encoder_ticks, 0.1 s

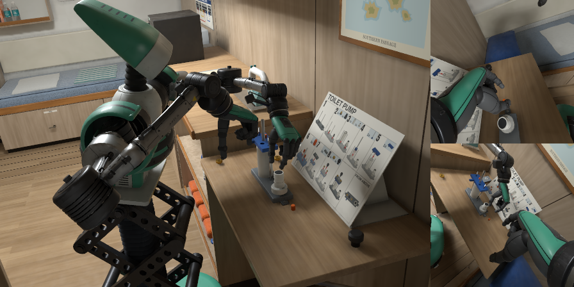R joints 115 87 -74 132 114 -76 1, 360 -213 1105, 0 0 -100, 65 76 0, 55, tips 15 -3 124, 15 91 126, 6 44 74, -10 40 66, -21 39 59. L joints 90 36 -79 103 94 -57 15, 461 -47 967, -26 -19 -95, -57 82 -1, 18, tips 15 -24 124, 15 -70 126, 7 -43 74, -10 -40 66, -21 -39 59. Torso joints 222. Base. Camera 434 -1132 1550, -13 90 -42, 99 9 -10
3361,3040,1211,3549,3341,1179,2058,55,15,-3,124,15,91,126,6,44,74,-10,40,66,-21,39,59,3073,2458,1152,3221,3117,1396,2218,18,15,-24,124,15,-70,126,7,-43,74,-10,-40,66,-21,-39,59,222,0,0,2048

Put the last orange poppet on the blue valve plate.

3303,3002,1169,3575,3219,1256,2148,42,15,10,124,15,84,125,6,43,74,-10,40,66,-21,39,60,3077,2520,1174,3225,3133,1364,2164,19,15,-23,125,15,-70,126,7,-43,74,-10,-40,65,-21,-40,59,222,0,0,2048
